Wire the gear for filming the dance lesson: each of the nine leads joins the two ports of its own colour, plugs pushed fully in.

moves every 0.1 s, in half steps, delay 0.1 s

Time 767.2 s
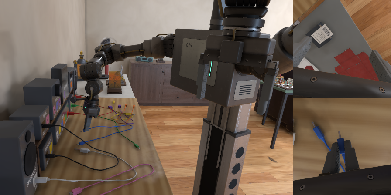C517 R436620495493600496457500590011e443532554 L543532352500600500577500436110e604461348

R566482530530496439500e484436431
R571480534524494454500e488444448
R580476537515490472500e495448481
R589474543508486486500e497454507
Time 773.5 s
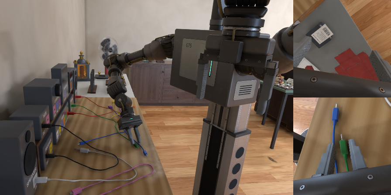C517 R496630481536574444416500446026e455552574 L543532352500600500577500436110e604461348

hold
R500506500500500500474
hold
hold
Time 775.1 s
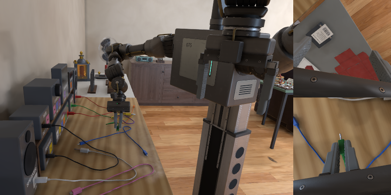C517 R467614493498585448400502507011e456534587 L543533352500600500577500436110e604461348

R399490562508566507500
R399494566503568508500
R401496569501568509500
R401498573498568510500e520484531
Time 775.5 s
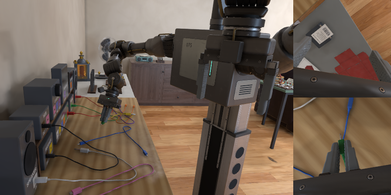C517 R448612505472586458414497550011e460531594 L543532352500600500577500436110e604461348

R404498577496566511500
R411502581493566512500
R416506585491564513500
R418510591485564518500
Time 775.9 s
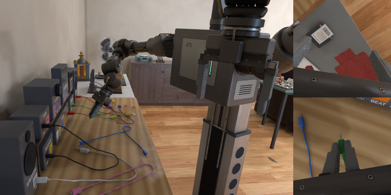C517 R430613521450582472444495583011e465529600 L543532352500600500577500436110e604461348

R418512591481560521500
R410522579485554518500
R402530559491546512500
R414536529496530505500
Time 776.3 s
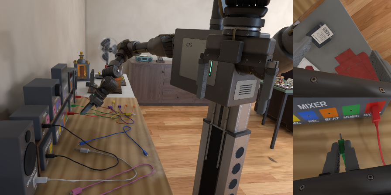C517 R412617536433573486478499598011e468531603 L543532353500600500577500436110e604461348

R436538505e472520466
R467526496e481512476
R489510496e492506488
Re499502497
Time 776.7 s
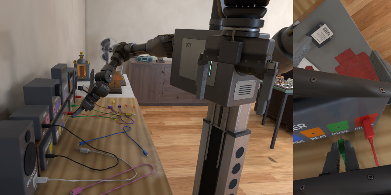C517 R404622537432573490484500599011e465534599 L543533352500600500577500436110e604461348

hold
hold
hold
hold
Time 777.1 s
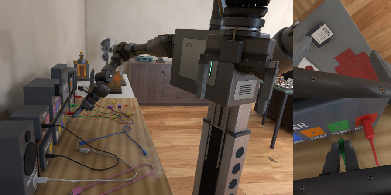C517 R404622537432573489484500599011e465534599 L543532352500600500577500436110e604461348

R500500500
hold
R499500497
hold
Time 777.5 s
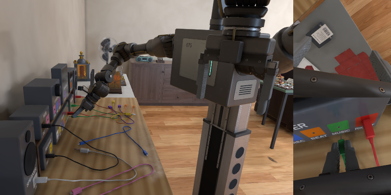C517 R404622537432573489484500599011e464534598 L543532352500600500577500436110e604461348

hold
hold
R492498499
R484498498
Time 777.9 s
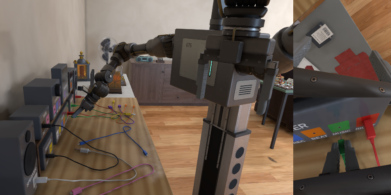C517 R403622536432573489484500599011e464534598 L543532352500600500577500436110e604461348

R484500498
hold
hold
hold
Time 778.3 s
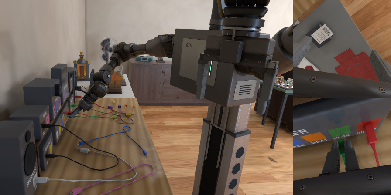C517 R401622536432573489484500599011e464534597 L543533352500600500577500436110e604461348

hold
hold
R496500500
R489502500
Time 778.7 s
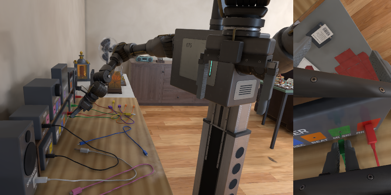C517 R401622536432573489484500599011e464534597 L543532352500600500577500436110e604461348

R477500498
R468500494
R460498493
R460498493
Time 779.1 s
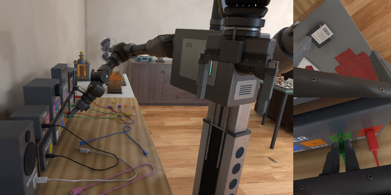C517 R397622535433574489483500599011e462535595 L543532352500600500577500436110e604461348

R465498495
R469498497499502504500
R481498499
R494498500 L492502499
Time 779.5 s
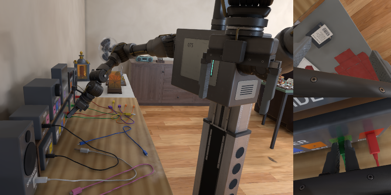C517 R397622535434575489483499599011e461535594 L544532353500600500577500436110e604461348

R500500500
R506498502 L498500499
hold
hold
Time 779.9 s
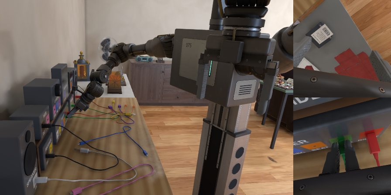C517 R397622535433573489484500599011e462535595 L543532352500600500577500436110e604461348

R504498500
hold
R504498501 L500500500
R504498500500500500511 L502500501
hold
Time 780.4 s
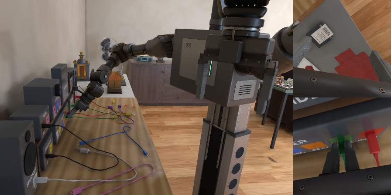C517 R397622535432573489484500599013e462535595 L543532352500600500577500436110e604461348

hold
hold
R514488503
R538468508500502500500
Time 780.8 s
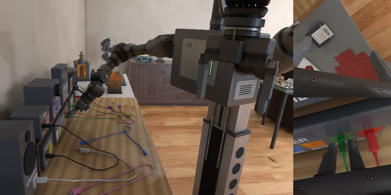C517 R398622536433573489484500599022e463535596 L543532352500600500577500436110e604461348

R566450513495512496500
R589444515486528486500
R592452516475538475507e512462520
R579468511466538466500 L501500498
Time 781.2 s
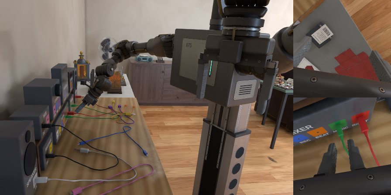C517 R413612538437577492499509600024e466529602 L543532353500600500577500436110e604461348

R565484508464538460500
R557492509465538457500
R553494514470544456500
R551496518475548458500
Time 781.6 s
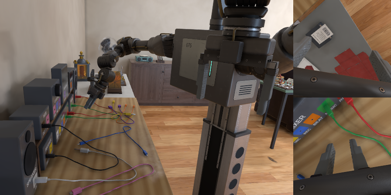C517 R425609540457589487529528591029e469524606 L543532352500600500577500436110e604461348

R554498521481552460500
R555500523487554461500
R556502528491556462500
R555502530495558464500
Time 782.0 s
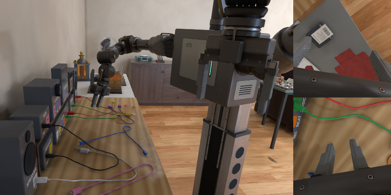C517 R435609545476597489566524571029e470522607 L543532352500600500577500436110e604461348

R554504532497558464500
R552502531498558465500
R551504535503558465500
R551504535508560467500
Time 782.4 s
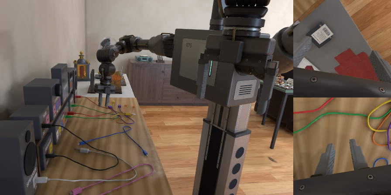C517 R445610551496600493592506539029e471522608 L543532352500600500577500436110e604461348

R549504534512560470500
R548504536515560472500
R546504537517558472500
R545504534519558473500
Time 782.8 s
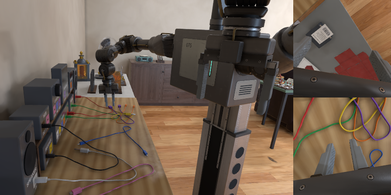C517 R455610558514599500599486500029e471522607 L543532352500600500577500436110e604461348

R543506534523558474500
R543506534525558475500e490498492
R543506534526558476500e488492491
R539506532528558478500e488486491
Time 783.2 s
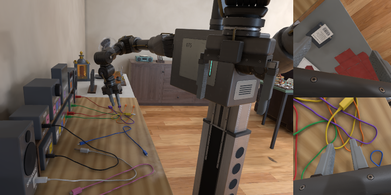C517 R463612564532594506587473459029e470522606 L543532352500600500577500436110e604461348

R537508531531556480500e489490489
R535508531533556481500e486494486
R533510530535554481500e483496483
R534512528535554481500
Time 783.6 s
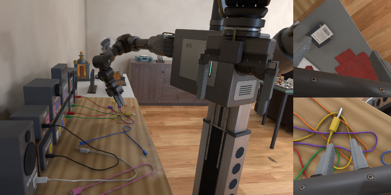C517 R470613570548587511561476425029e467521604 L543532352500600500577500436110e604461348

R530518527537552482500
R529520524539550483500
R524526520535544486500e476512474
R520532516530536488500e477512472
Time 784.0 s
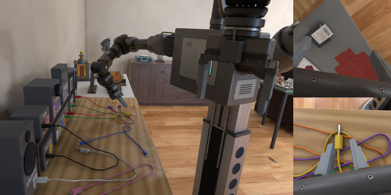C517 R476617575561578513531492405029e464523600 L543532352500600500577500436110e604461348

R513528511520524493500e483510478
R507516505510512495500
hold
hold
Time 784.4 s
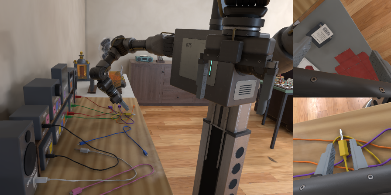C517 R477621577566574513519500402029e461525596 L543532352500600500577500436110e604461348

hold
R507510505500482500505
R511524511498468499500
R510534508498470499500
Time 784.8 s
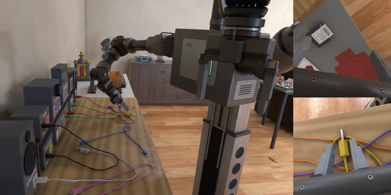C517 R478623578564574520529500404031e460526594 L543532352500600500577500436110e604461348

R505538504500484500500
R502534501
R501528503500498500466
R499516502499500502500
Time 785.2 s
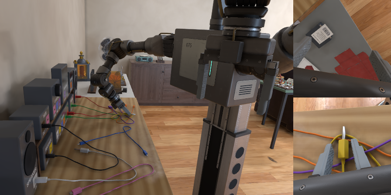C517 R479630578563574524536500407033e457530591 L543532352500600500577500436110e604461348

hold
hold
hold
hold
hold
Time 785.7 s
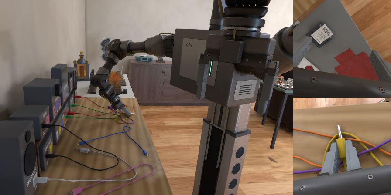C517 R479630578562575524536500407014e458530591 L543532352500600500577500436110e604461348

hold
R495470496496492500500
R490444492492484503500
R478436485482468508500
R469450480475454510500
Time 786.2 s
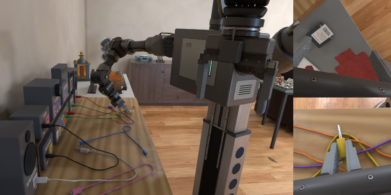C517 R477623577557578526545496411014e459525594 L543532352500600500577500436110e604461348

R460464472472444511500e494468498
R458474469475442510500
R456482464475440510500
R456484464475440510500
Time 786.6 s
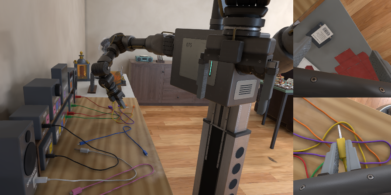C517 R469617571541586530576486437014e458520593 L543532352500600500577500436110e604461348

R456488459476440512500
R456488457479440511500
R456492453480438512500
R453492450482438512500e481486478
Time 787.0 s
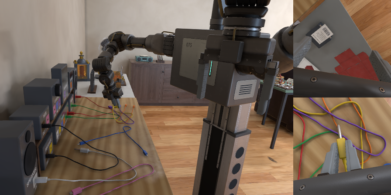C517 R460614563522593530596485475014e457518591 L543532352500600500577500436110e604461348

R452494447486438514500e479478466
R454494446488438515500e478476464
R456494442490438515500e479480466
R457496440491438513500
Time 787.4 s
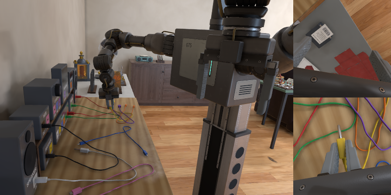C517 R451613552501597526598494518014e452514584 L543532352500600500577500436110e604461348

R455496438492438514500
R456496436496438516500
R457498434497438518500
R458498430499438519500
